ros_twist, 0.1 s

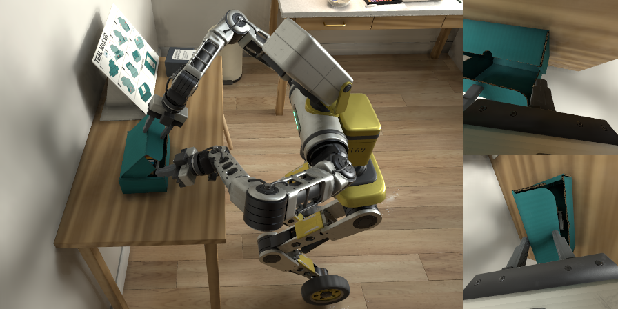R 550 -17 156, 53 1 -85, -85 0 -53, 48. L 530 107 104, 88 -19 -44, 21 98 -1, 0. Base. Camera 357 860 985, -4 -68 -73, -100 6 0

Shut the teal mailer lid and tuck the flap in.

right_twist: {linear: {x: 0.000, y: 0.000, z: 0.000}, angular: {x: 0.00, y: 0.00, z: 0.00}}
right_gripper: {position: 0.047}
left_twist: {linear: {x: 0.035, y: 0.004, z: -0.019}, angular: {x: 0.11, y: 0.22, z: -0.57}}
left_gripper: {position: 0.000}
cmd_vel: {linear: {x: 0.000, y: 0.000}, angular: {z: 0.00}}
